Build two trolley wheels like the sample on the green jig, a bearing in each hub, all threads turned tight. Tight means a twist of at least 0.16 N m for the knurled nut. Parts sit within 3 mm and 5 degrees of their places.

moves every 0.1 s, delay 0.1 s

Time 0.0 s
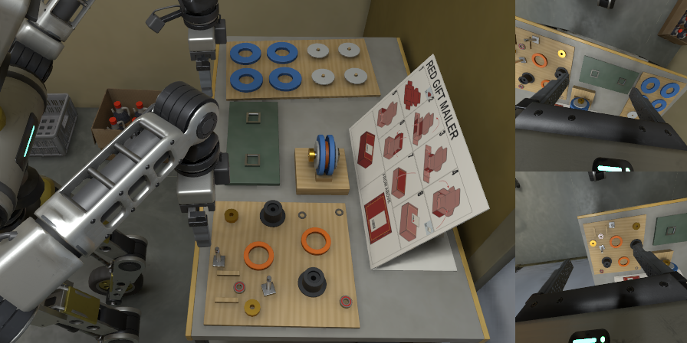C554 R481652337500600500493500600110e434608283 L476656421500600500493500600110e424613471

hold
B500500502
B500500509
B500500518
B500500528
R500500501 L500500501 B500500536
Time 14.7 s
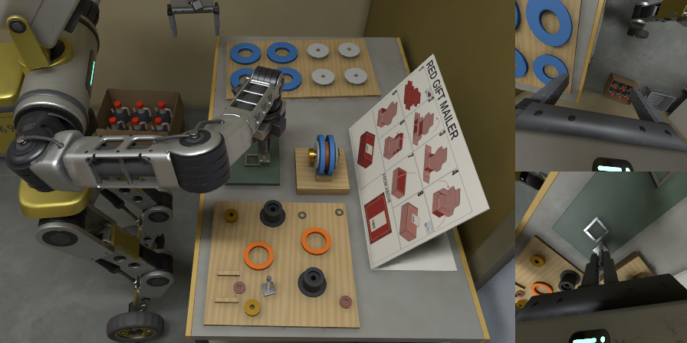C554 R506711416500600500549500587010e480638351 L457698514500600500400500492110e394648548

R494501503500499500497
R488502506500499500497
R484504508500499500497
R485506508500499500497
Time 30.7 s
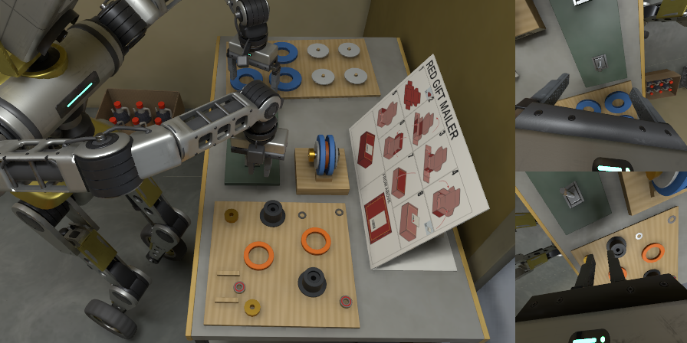C554 R503699390500600500598500481024e446635347 L499698461500600500412500548110e465648524

R495499488500504500500 L513502507498493501500
R490498476500508500500 L521504511496487501500
R486497466500512500500 L528505514495484502500
R483496457500515500500 L531505515494482502500
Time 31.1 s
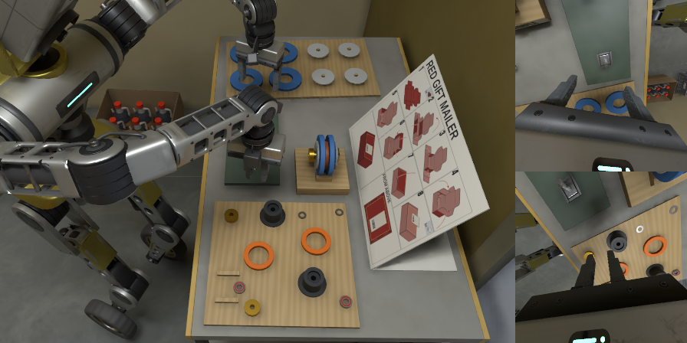C554 R501698385500600500597500475024e444634341 L504699463499600497408500539084e464649524

R481495453500516500500 L531505515494482501500
R479495452500516500500 L532505516494482501500
R479495452500516501500 L532506516494482501500
R480496452500517501500e472492468 L532505516494481500500
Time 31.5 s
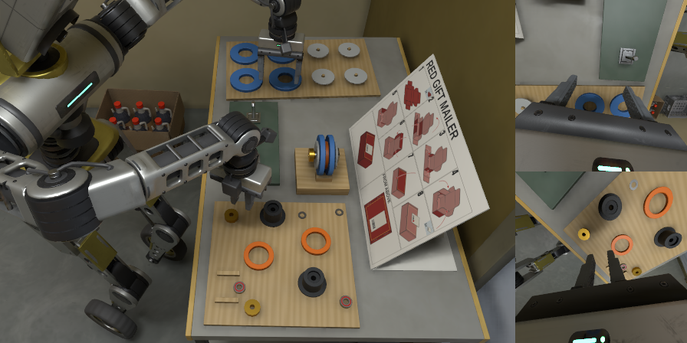C554 R493696366501600500588499453024e435630324 L518701470498599487401500513084e464650524

R480495452500517501500e470492470 L531505516494481499500
R480495452500516500500e470495472 L531505516494482499500
R481496453500516500500 L532506516494482498500
R482499454500516501500 L532506516494482498500
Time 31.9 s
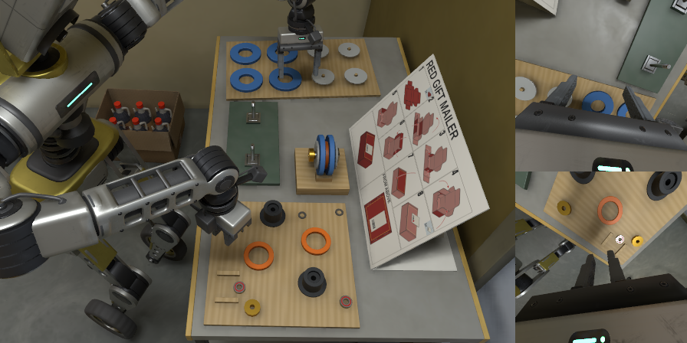C554 R484694345501600500574500433024e422627310 L531703477503598478401499485084e466649523

R482500456500515501500 L531505515494482498500
R483503460499514500500 L531505515494482497500
R485507465499512500500 L532505516495482497500
R490510476500509500500 L532506516495482497500e509503493
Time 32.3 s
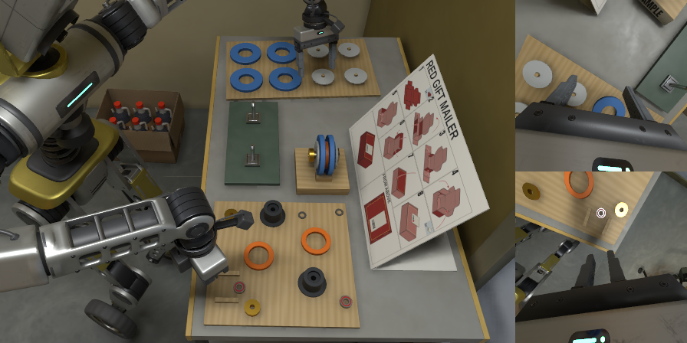C554 R477695326500600500557500418024e410628301 L545706484512595471409500459084e469648520

R495510488500506501500 L532507516495481496500e509505493
R498506496 L531508517495481496500
R500502499 L531506516495482495500
L531507515496482495500
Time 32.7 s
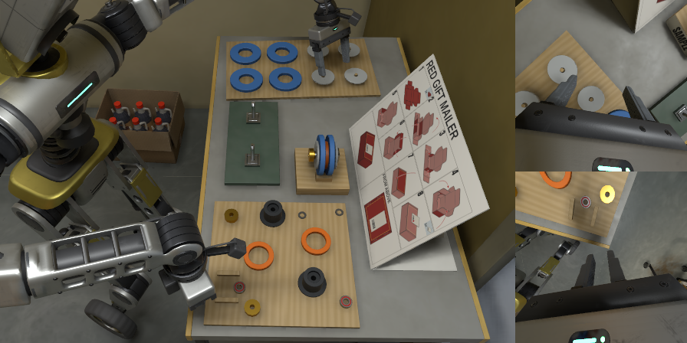C554 R474698319500600500549500413024e406630298 L558709491525592469423499436084e474649517

L531509515496482495500
L530512515496482495500
L527514514497482495500
L520514510498486495500
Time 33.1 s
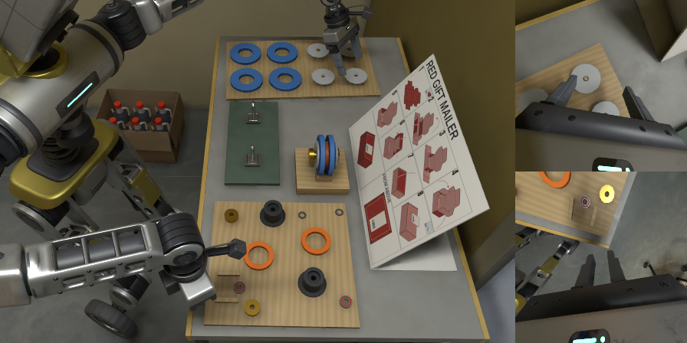C554 R474698319500600500549500413024e406630298 L571713498539588472443499418084e479651511

L511513505499491496500
L505508503499495498500
hold
hold
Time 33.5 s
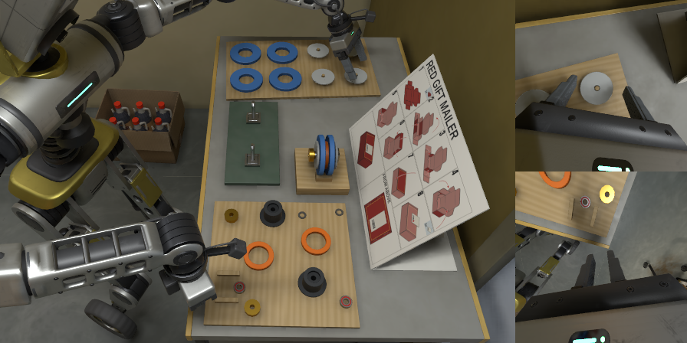C554 R474698319500600500549500413024e406630298 L577718501548585477457500410084e481653509

hold
L500503501
L500508502
L500514501
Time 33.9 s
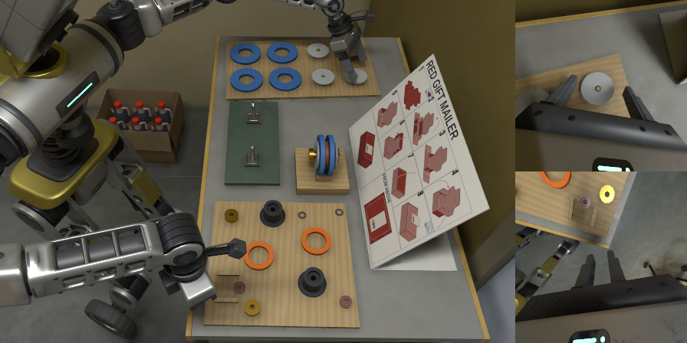C554 R474698319500600500549500413024e406630298 L577719501548585477457500410084e482654508

L500518501
L500515500
L500510500
L500505500
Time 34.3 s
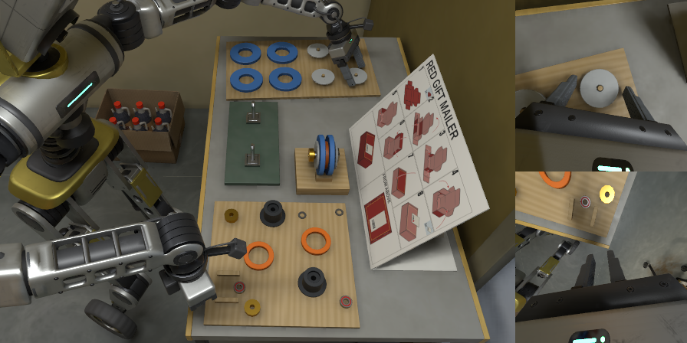C554 R474698319500600500549500413024e406630298 L577725501548585477457499410084e483657507

hold
hold
L500499500500500500479
hold
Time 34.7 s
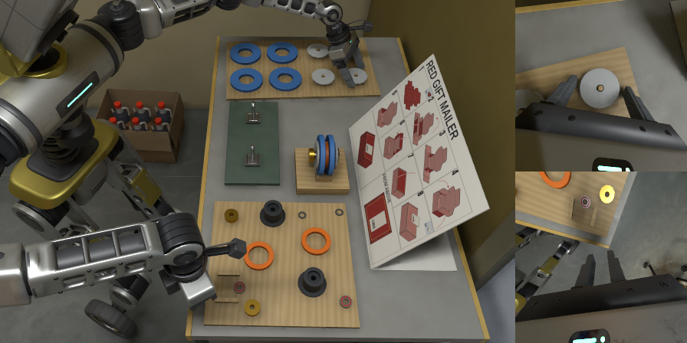C554 R474698319500600500549500413024e406630298 L577726501548585477457500410084e483657507

hold
hold
hold
L500500500500500500492
hold
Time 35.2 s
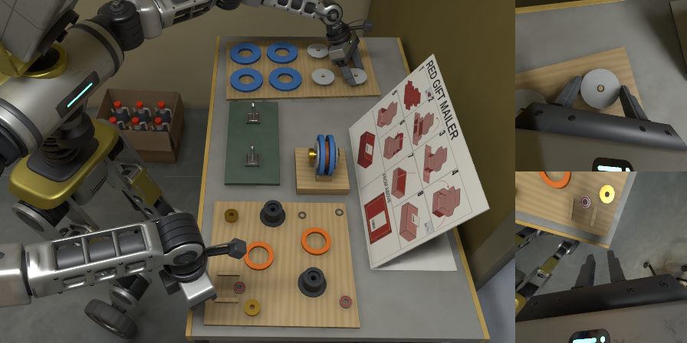C554 R474698319500600500549500413024e406630298 L577726501548585477457500410069e483657507

hold
L500493500
L499486499500501500500
L493478497500505500500
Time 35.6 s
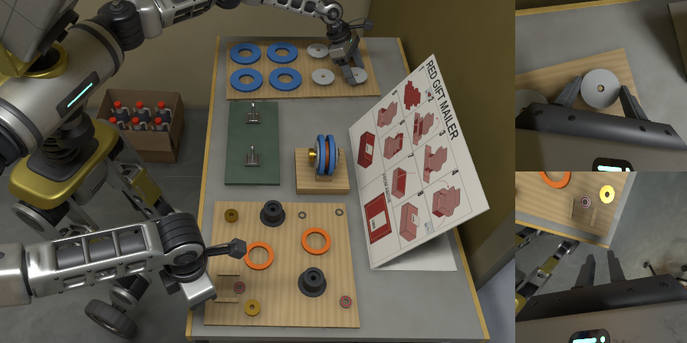C554 R474698319500600500549500413024e406630298 L577724501548585477456500410069e483657507

L485474494500511500500
L475477490500515500500
L468484486500518500500
L464489485500520500500
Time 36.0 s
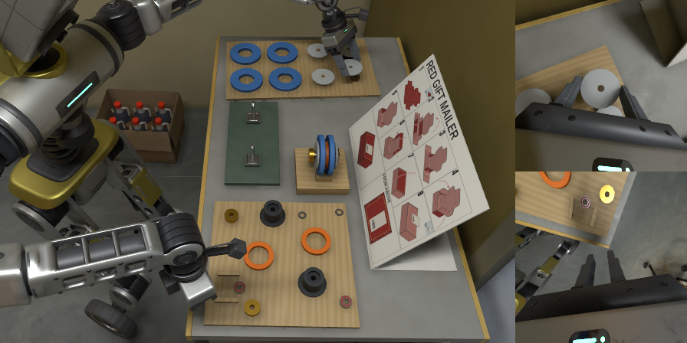C554 R474698319500600500549500413024e406630298 L570714498543585469442500419069e477652514

L463492484500520500500
L463493484499520501500
L462494484499520501500
L462495484500520500500
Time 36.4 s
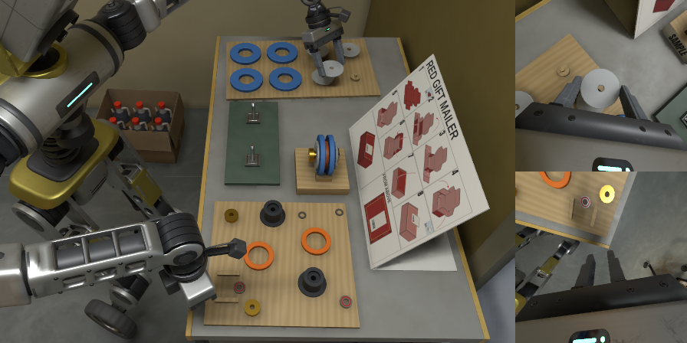C554 R474698319500600500549500413024e406630298 L554711491532585458421500439069e466653523

L462496484500519500500
L463496484500519501500
L463496484500520501500
L463496484499520500500
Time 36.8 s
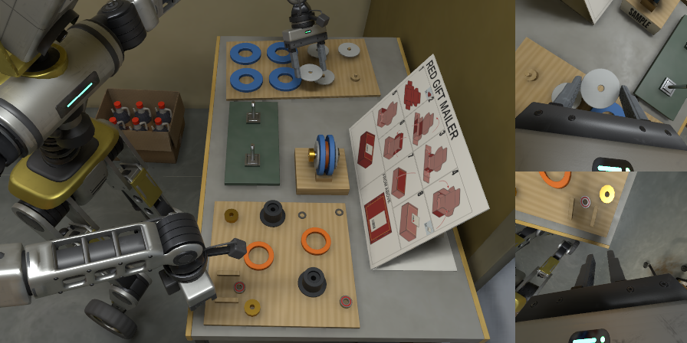C554 R474698319500600500549500413024e406630298 L538709484519585451407500464069e458655528

L462496485499520500500
L462496485500520501500e486507504
L462495484500519501500
L463495484500519501500
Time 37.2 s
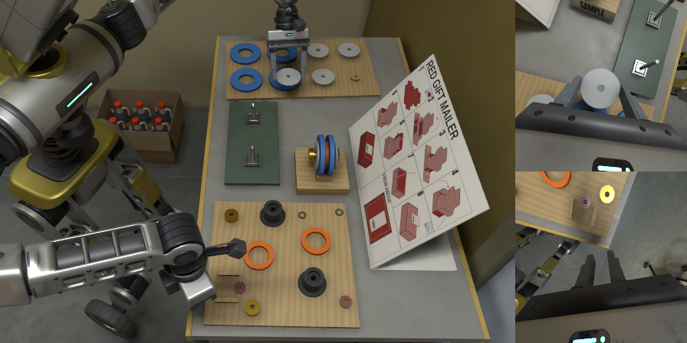C554 R474698319500600500549500413024e406630298 L521707477504585447400500493069e452657530

L465496486500518501500
L470497488500516500500
L476498491500513500500
L482498493500509500500
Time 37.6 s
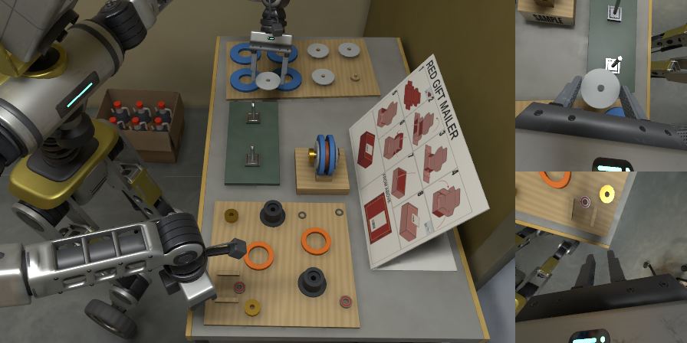C554 R474698319500600500549500413024e406630298 L507705471491585448402500518069e448659532

L488498495499506501500
L492499497499504501500
L496500498500502500500
hold
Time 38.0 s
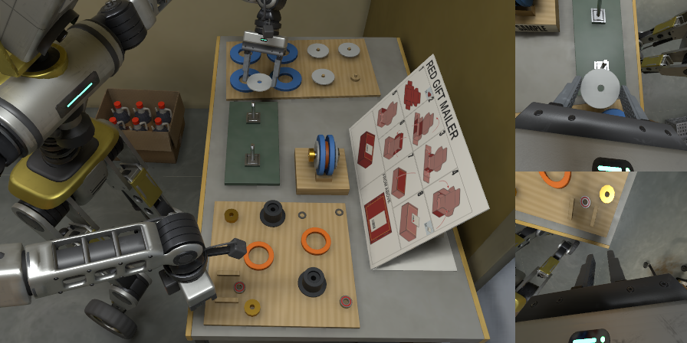C554 R474698319500600500549500413024e406630298 L502705470486585449404500527069e447659532

hold
hold
L499500497
L498500493
L496501486
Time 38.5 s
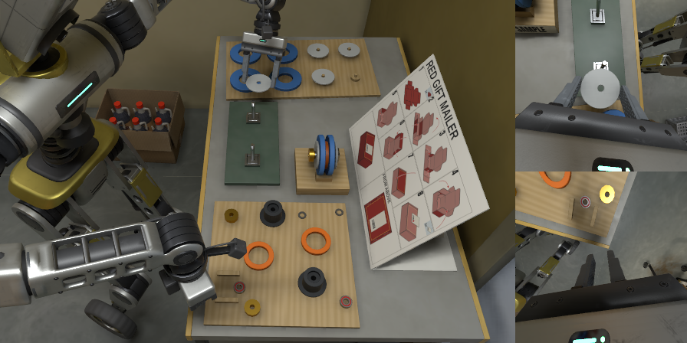C554 R474698319500600500549500413024e406630298 L502705469486585449404500527069e447659532

L495501481
L494502477
L493503477
L495505483
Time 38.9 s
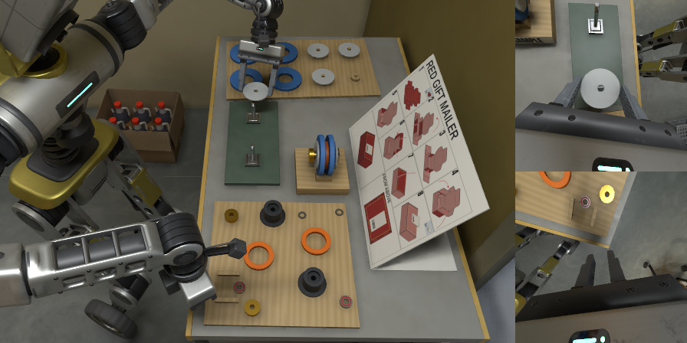C554 R474698319500600500549500413024e406630298 L500706460486585449404500527069e449658531

L497507491
L499507496
L500507499
L500508500
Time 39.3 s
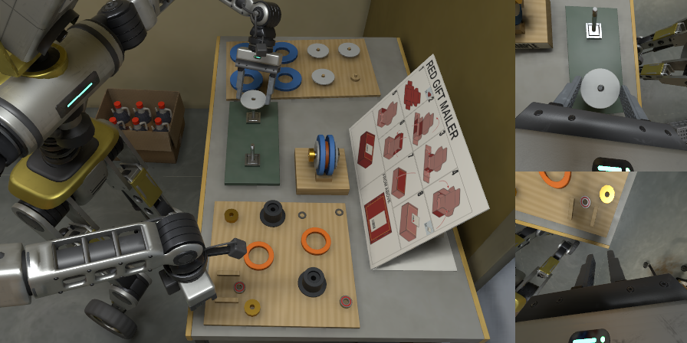C554 R474698319500600500549500413024e406630298 L499708456486585449404500527069e451657531

L500509501
L500513500
L500517500
L500520500
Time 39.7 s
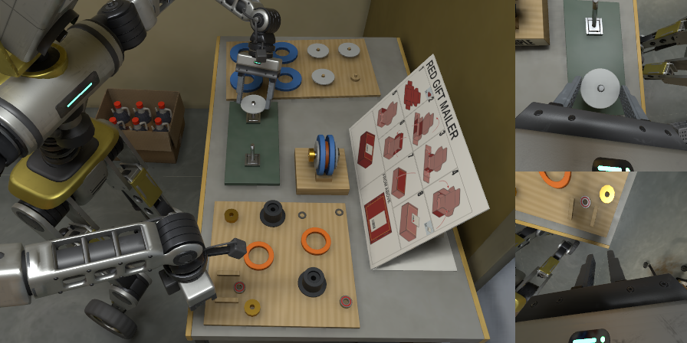C554 R474698319500600500549500413024e406630298 L499713456486585449404500527069e452657530

L500521500
L500519500
L500516501
L500511500
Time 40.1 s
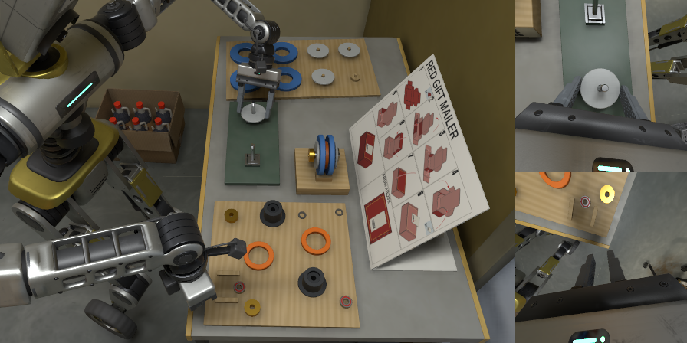C554 R474698319500600500549500413024e406630298 L499722456486585449404500527069e453656530

L500507500
hold
hold
L500501500500500500515
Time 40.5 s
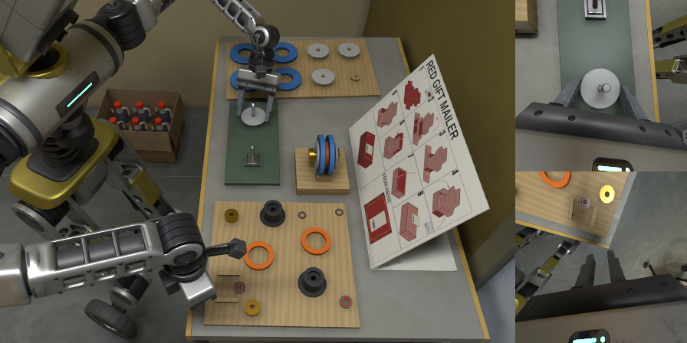C554 R474698319500600500549500413024e406630298 L499724456486585449404500527069e454656529

hold
hold
hold
L500498500
L500493500
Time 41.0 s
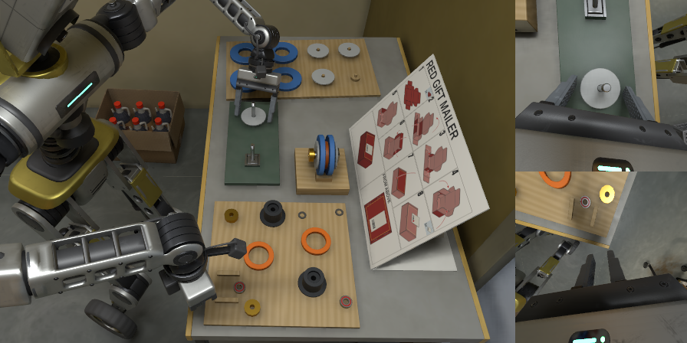C554 R474698319500600500549500413024e406630298 L499725456486585449404500527084e454656529

L501487500500499500500
L504477504499493500500e487506504
L509470509498487500500e481509507
L517473516498483501500
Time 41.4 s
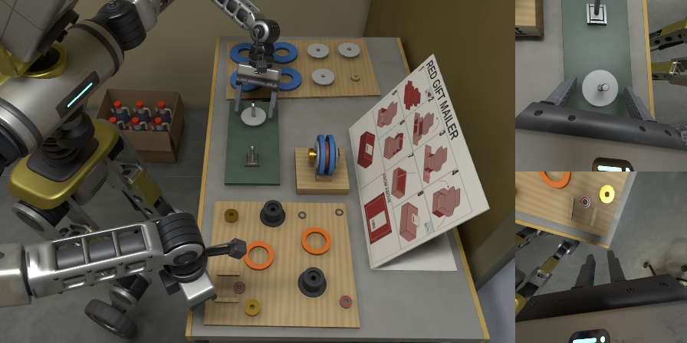C554 R474698319500600500549500413024e406630298 L500719457488585448403500523084e451657531

L524482523498482501500
L528491526498481500500
L529497528498481500500
L530499529498481500500
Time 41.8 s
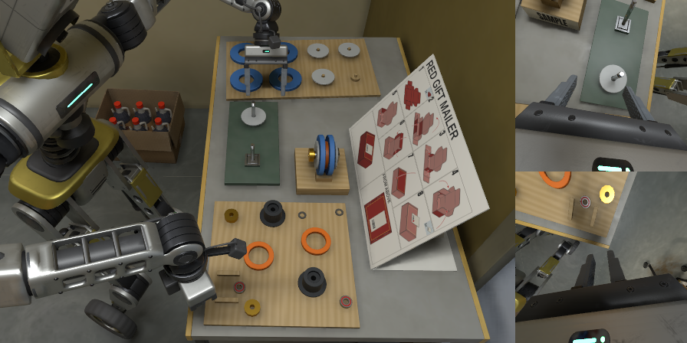C554 R474698319500600500549500413024e406630298 L509710466502583444400500496084e445659533

L530501529498482499500e495504501
L530501528498482499500e498505500
L530501528498482499500
L530501528499481499500
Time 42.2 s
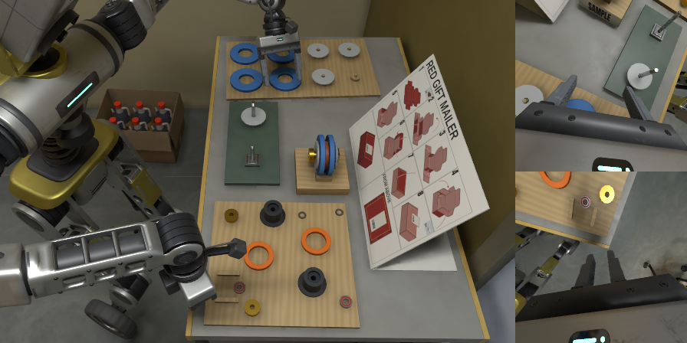C554 R474698319500600500549500413024e406630298 L521710478518581444405500469084e444661533

L529501528499481499500
L529500529498481499500
L530500529498482499500
L530500529499482498500
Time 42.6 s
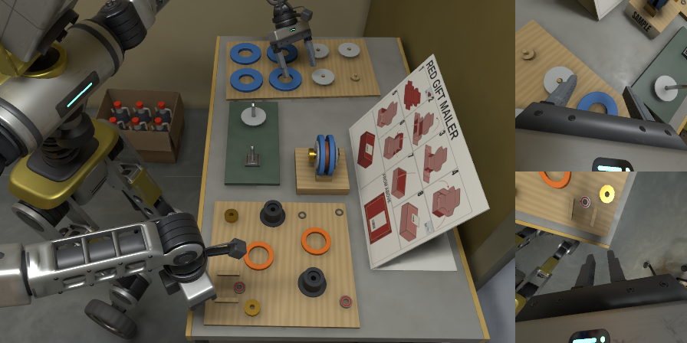C554 R474698319500600500549500413024e406630298 L534711491534579449417499444084e445660533

L530501528499481498500
L530500528499481498500
L529501528499481498500
L529501529499482498500
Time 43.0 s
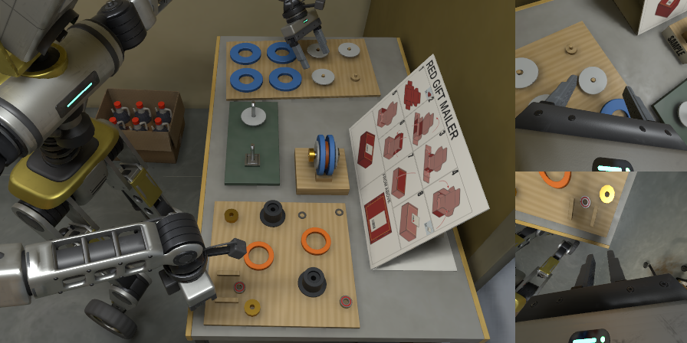C554 R474698319500600500549500413024e406630298 L547711503548577458435499424084e449658531

L530500529499482498500
L530500529500481498500
L530501528500481498500
L529501528500481498500
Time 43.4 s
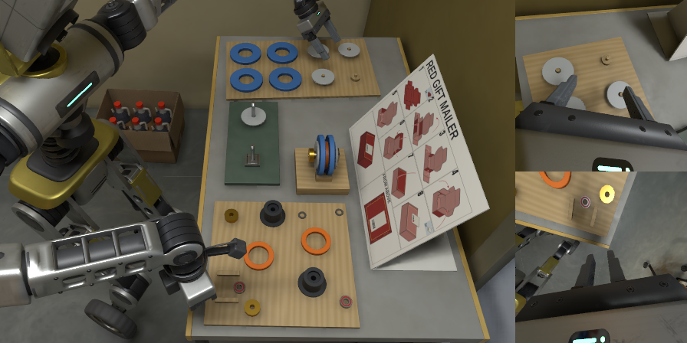C554 R474698319500600500549500413024e406630298 L560711516560575472459500409084e456656529

L529503528500481498500
L528507527500482498500
L525511524500483498500
L517514516500487498500
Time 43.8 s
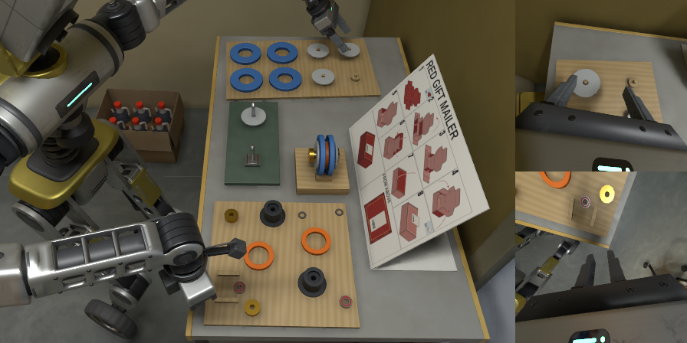C554 R474698319500600500549500413024e406630298 L572712528567573490485500401084e466654523

L508513508500492498500
L502508503500496499500
L500503501
hold
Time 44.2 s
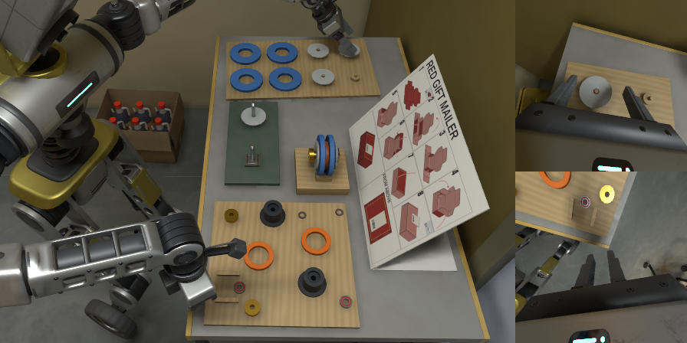C554 R474698319500600500549500413024e406630298 L576717532570572499499500400084e471655519

hold
L500502500
L501505501
L501509502
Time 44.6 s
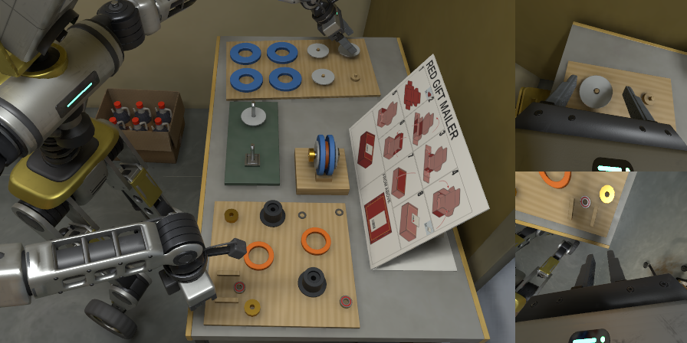C554 R474698319500600500549500413024e406630298 L577718532570572499499500400084e471655519

L501513502
L501514502
L500513501
L500510500
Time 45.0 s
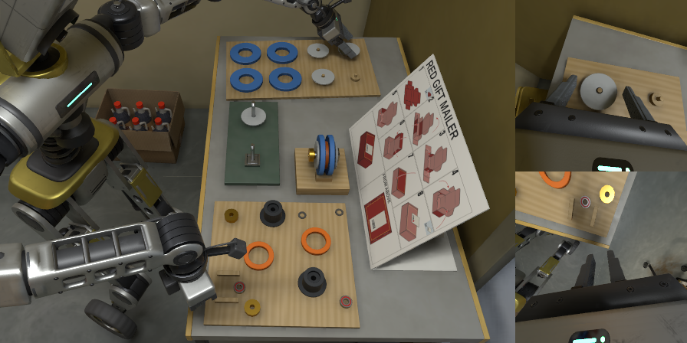C554 R474698319500600500549500413024e406630298 L577723533570572499499500400084e473658517

L500506501
L500502500
hold
L500500500
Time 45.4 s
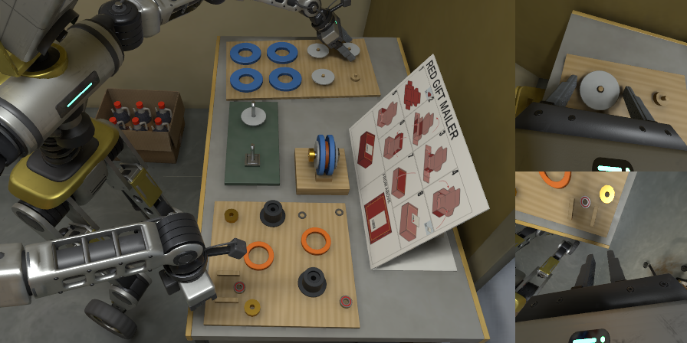C554 R474698319500600500549500413024e406630298 L577726533570572499499500400084e474659516

hold
L500500500500500500479
hold
L500500500
hold
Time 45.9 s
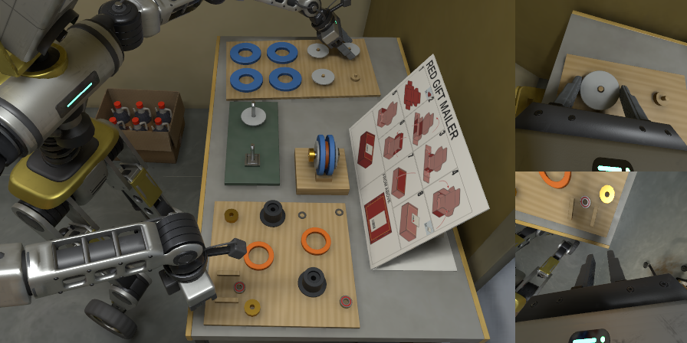C554 R474698319500600500549500413024e406630298 L577725533570572499499500400069e474659516

L500500500500500500492
hold
hold
L500494500
